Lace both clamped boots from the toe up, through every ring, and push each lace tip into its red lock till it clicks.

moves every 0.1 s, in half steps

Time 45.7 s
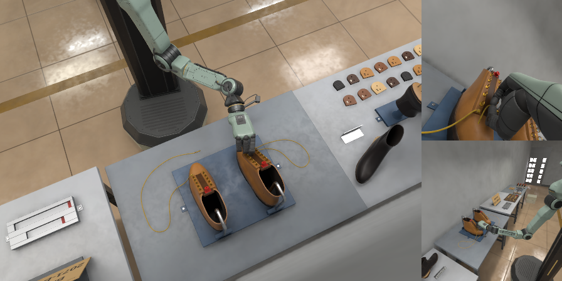C567 R535781361510577437513436424000t522549628i525566630m508553579r487550570e452772470

R500498498499508492500m500500502r500500502
hold
Rr500501500
Rt500503499m500500499r500500499
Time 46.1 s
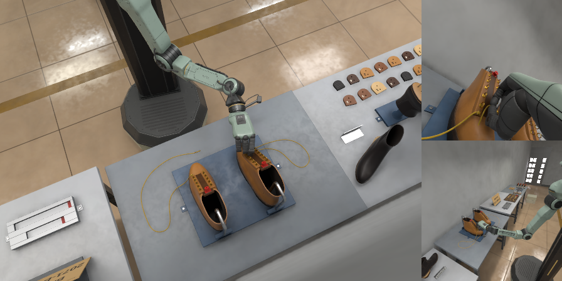C567 R535781361510577436510436424000t522549628i525566630m508553581r486551572e453772470

hold
hold
R496502500502488500500
R496502500502478498500
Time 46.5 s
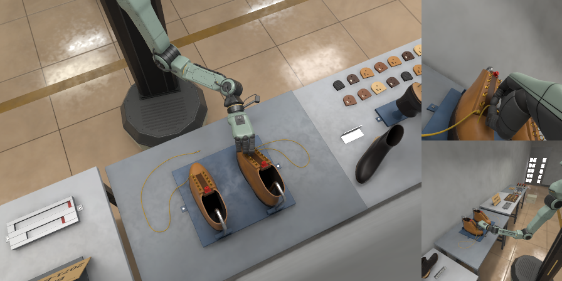C567 R535781361514577438515436424000t522549628i525566630m508553580r487550571e452772470

R496500500502484498500
Rt501504498m500500499r500500499
Ri501496498m500501498r500501498
Rt501505498i501495498m500501497
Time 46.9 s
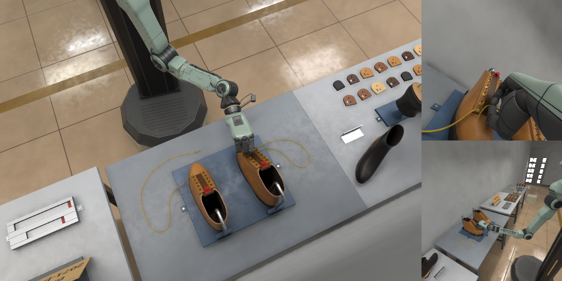C567 R535781361517577439518437425000t522549628i525566630m508553578r486551569e449773471

Rt501504498i501496498r500501498
Rt500502499i500498499m500499502r500499501
Rt500498499i500500499m500499508r500499506
Rt500495500i500502500m499499510r500500508
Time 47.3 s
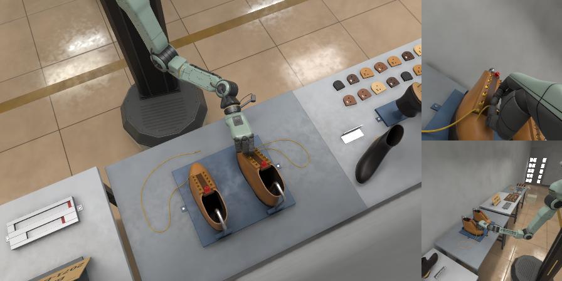C567 R535781361517577439518437425000t522548628i525567630m508552582r487550573e449773471

Rt500495500i500502500m499500508r500499507
Rm500500506r500499505
Rm500500503r500498504
Rr500499502
hold
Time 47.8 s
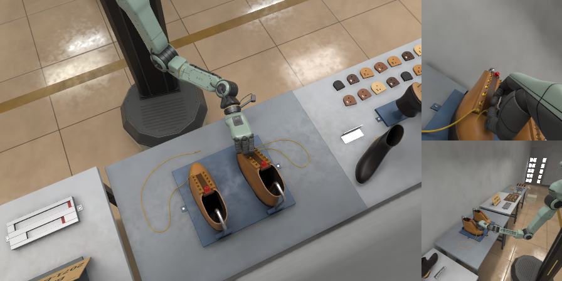C567 R535781361517577439518437425000t522544628i525568631m508552589r487549580e449773471

R502500500
R506500499500498500500
R508500501502498502500
R506500501
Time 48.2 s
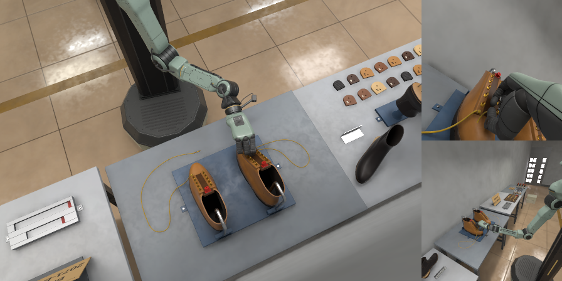C567 R536781361517578440519437424000t522544628i525569631m508552589r487548580e450773470

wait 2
R500500500
hold
R500498502t500499500i500502500
R495490506
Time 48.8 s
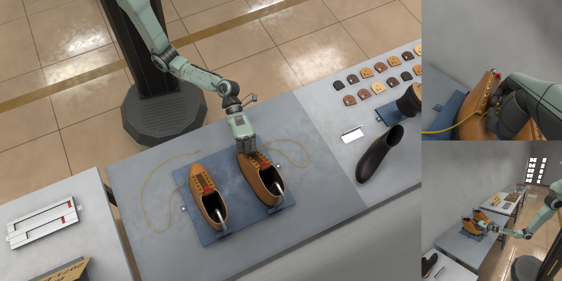C567 R536781362517578440519437424000t522544628i525569631m508552589r487548580e450773470

R489486511496498500500
R483488511486492499500i499500500
R478492506474488498500
R478498500468486497500
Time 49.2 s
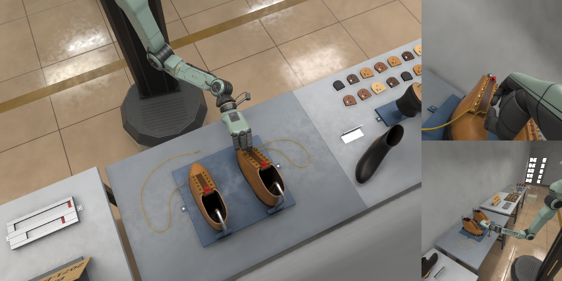C567 R532778363522569431523428435000t522543628i524570631m508552590r487548580e444775474

R480504500468484497500
R484506499474486498500
R488504499480490498500
R490502497482492498500
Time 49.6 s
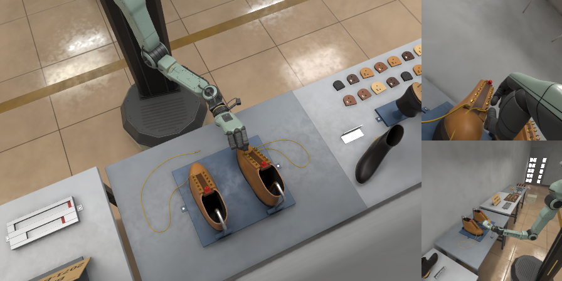C567 R529778363530555422527416452000t522543628i524570631m508552590r487548580e437777478

R490504497482492498500
R492504497486492497500
R494504497488494499500
R494502497488496499500
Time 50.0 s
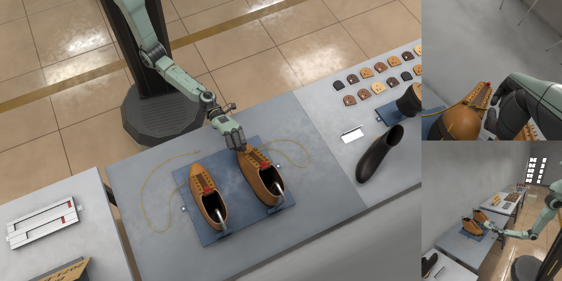C567 R528779362534545418528412463000t522543628i524570631m508552590r487548580e435778479

R494502497490494499500
R498504498494494499500
hold
R500498500498500500500
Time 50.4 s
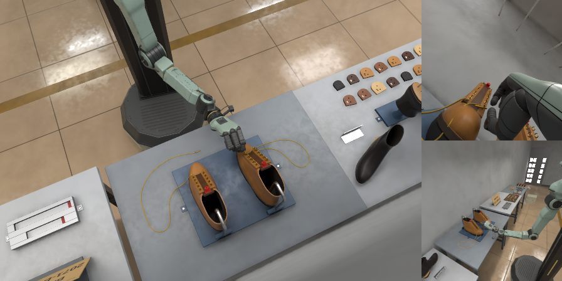C567 R527779361537542417529410467000t522543628i524570631m508552590r487548580e434778479

hold
R500500500
hold
R498500498504500500500
R498500498510498497500
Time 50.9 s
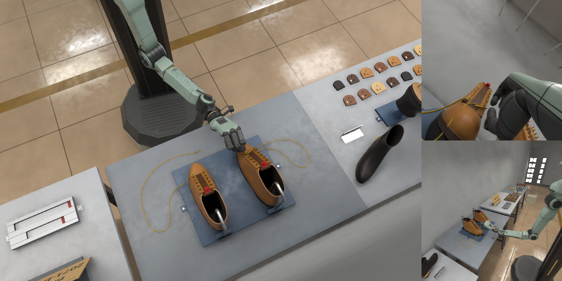C567 R527779361537542417529410467000t522543628i524570631m508552590r487548580e434778479

R498498498514496495500
R498498496514498497500
R498500498514498497500
R500498498512496495500
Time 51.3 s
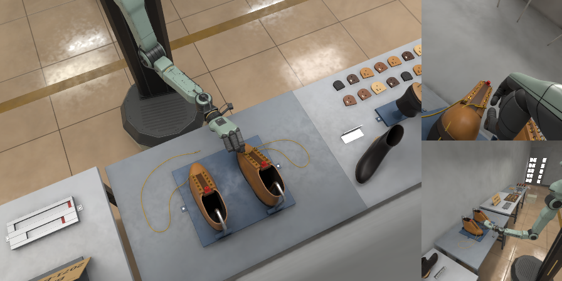C567 R527779361540550423527413458000t522543628i524570631m508552590r487548580e434778479

R498500498512496497500
R500498498512496497500
R500498498512498497500
R498498498512498497500
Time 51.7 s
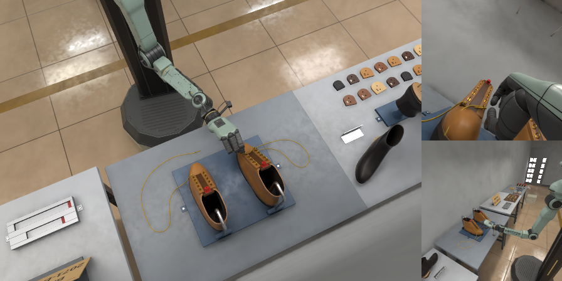C567 R527779361543555429526417451000t522543628i524570631m508552590r487548580e434778478

R500498498512496495500
R500500498512496495500
R498500496514496497500
R498500496516496497500
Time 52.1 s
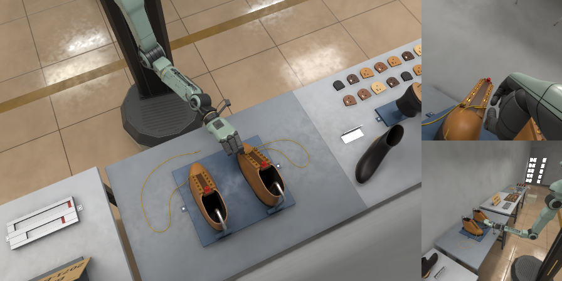C567 R527779360547560436525421444000t522543628i524570631m508552590r487548580e434778477

R500498498516496495500
R500500496520496494500
R499500494525494492500
R501500494527492492500
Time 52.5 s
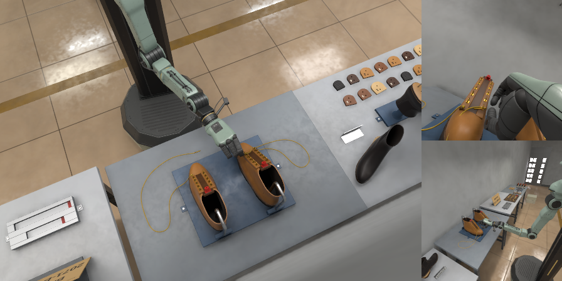C567 R527779360552567447523429433000t522543628i524570631m508552590r487548580e434777475

R503504494531490491500
R503504494533490489500
R503506494533492489500
R505506494529492491500
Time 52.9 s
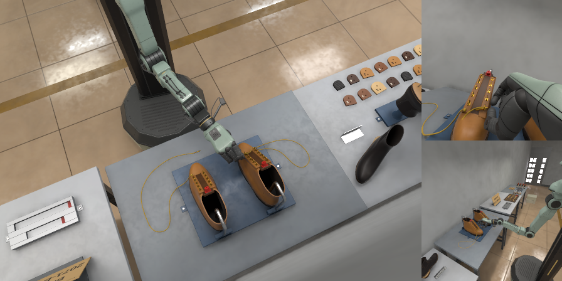C567 R528781359560572466524443421000t522543628i524570631m508552590r487548580e436776469

R504502496518494496500
R500498498506498499500
hold
hold
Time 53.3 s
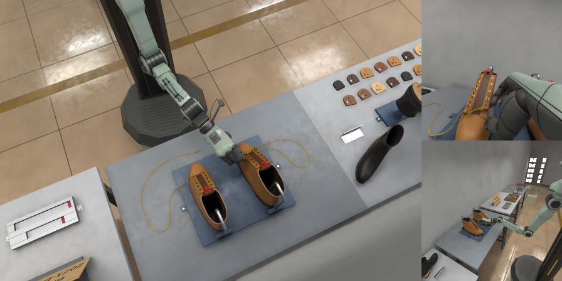C567 R529781359563574476525452416000t522543628i524570631m508552590r487548580e437775467

R502502502
R506504501
R506504501
R506502501
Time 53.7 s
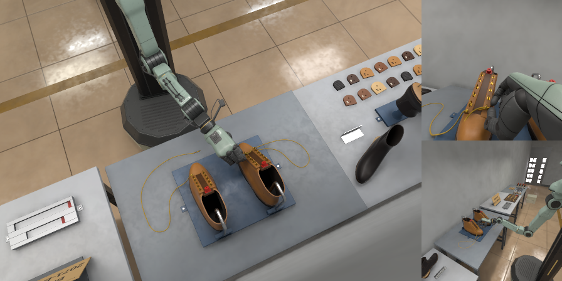C567 R530782359563574476525452416000t522543628i524570631m508552590r487548580e437775467

R504502504
R504502502
hold
R502500500
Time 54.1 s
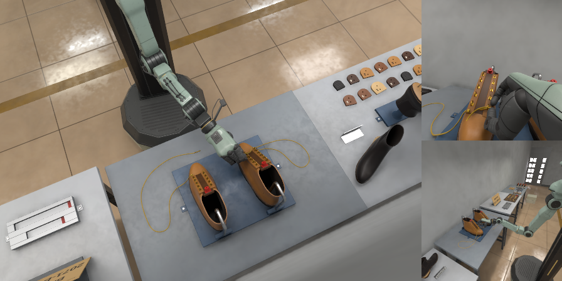C567 R530782360563574476525452416000t522543628i524570631m508552590r487548580e438775467

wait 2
Rt500501500i500498500
Rt500505500i501495500
hold
Ri501495500
Rt500503501i500496500
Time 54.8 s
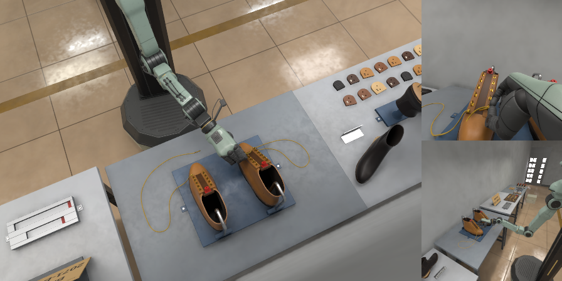C567 R530782360563574476525452416000t522547628i525565631m508552589r487548580e438775467

Rt500499500i500499499
Rt500502499i500497498m500500498r500500498
R498500498t501504498i501496498m500500496r500500496
R494498499t500503499
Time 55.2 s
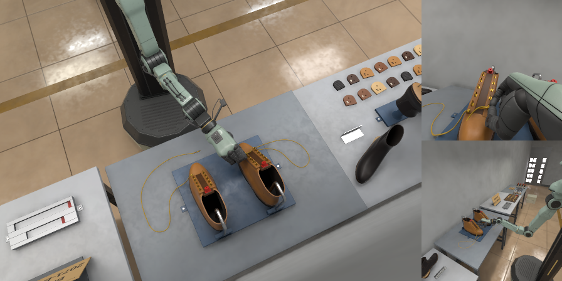C567 R531782360563574476525452416000t522547629i525564630m508552588r487548579e438775467

R492498497m500500496r500500496
R492500497t500503498m500500496r500500497
R492502499m500500496r500500497
R492502499m500500496r500501497
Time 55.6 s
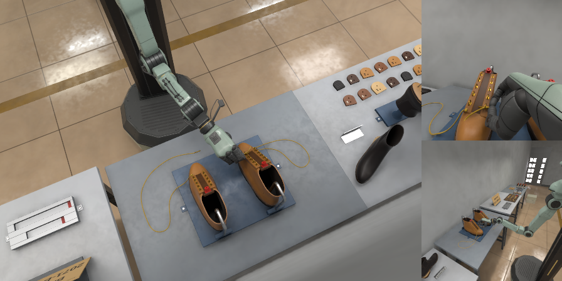C567 R529782359563574476525452416000t522548629i525564631m508553582r487549573e437775467

Rm500500497r500501497
Rt500504498i500496498m500501497
Rr500501498
Rt501504498m500501498
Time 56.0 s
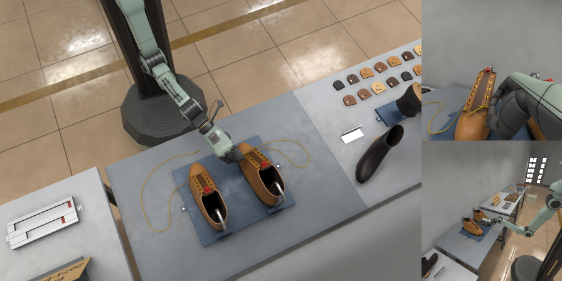C567 R528782359563574476525452416000t522548628i525563631m508553579r487550570e437775467

Rr500501498
R498500500m500500498r500501498
R498500498
R498502498
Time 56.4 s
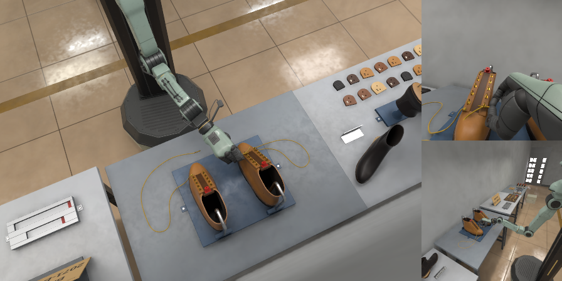C567 R528782359563574476525452416000t522548628i525563631m508554577r487551568e437775467

R498502498t501505498
R496502498i501496498
hold
R498500500t501505497i501495497r500501500
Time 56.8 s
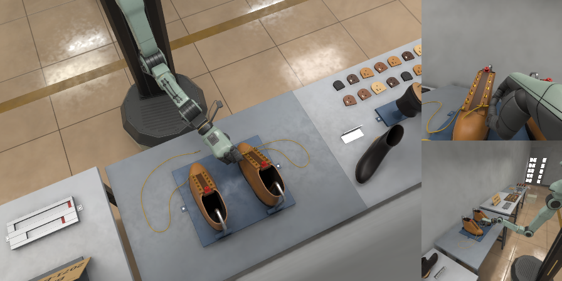C567 R527783358563574476525452416000t522549628i525563631m508554576r487551568e436775467

R498502498t501506497i501494497
hold
hold
hold
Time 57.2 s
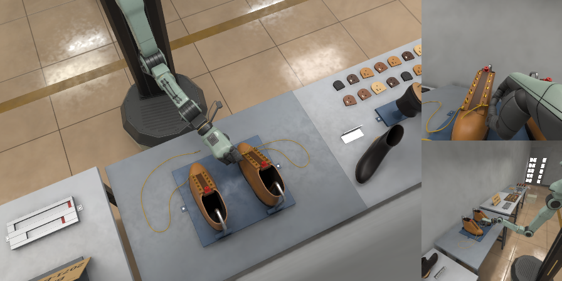C567 R527783358563574476525452416000t522549628i525563631m508554576r487552568e436775467

R499494506491508511500t501505497i501495497r500499501
R499490510482514520500t500500499i500501499m500500502r500498505
R501488512480516524500t500495500i499506500m500499509r500499507
R505490512480518524500t500493500i499508500m500499508r500498509
